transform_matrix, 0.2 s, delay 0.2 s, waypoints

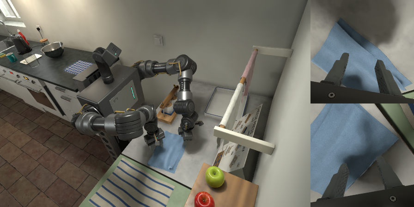R 373 -80 88, 4 -3 -100, -49 -87 1, 52. L 490 42 88, -22 0 -98, 58 -80 -13, 49. Base. Camera 829 -580 1026, -47 58 -66, 84 52 -14
right matrix: 0.871 -0.489 0.042 0.373 -0.488 -0.872 -0.033 -0.080 0.053 0.008 -0.999 0.088; gripper: 0.052
left matrix: 0.784 0.582 -0.216 0.490 0.596 -0.803 0.001 0.042 -0.173 -0.129 -0.976 0.088; gripper: 0.049
base: 0.000 0.000 0.000

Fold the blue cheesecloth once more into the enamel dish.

right matrix: 0.937 -0.339 0.079 0.362 -0.337 -0.941 -0.040 -0.066 0.088 0.011 -0.996 0.084
left matrix: 0.860 0.465 -0.210 0.491 0.477 -0.879 0.007 0.029 -0.181 -0.106 -0.978 0.083
base: 0.001 0.000 0.000
